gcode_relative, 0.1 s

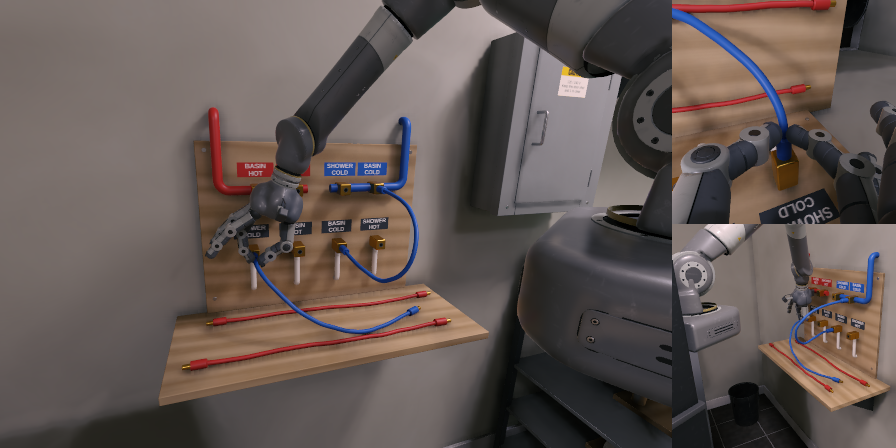R 704 24 174, 29 21 -93, 54 77 34, 3, tips 0 -14 176, 30 94 177, 0 12 177, -30 94 177. Camera 110 442 435, 63 -73 -25, -75 -66 3

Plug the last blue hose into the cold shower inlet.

G91 G1 X-2.6 Y2.4 Z0.0 A0.0 B0.0 C0.0 S0.0
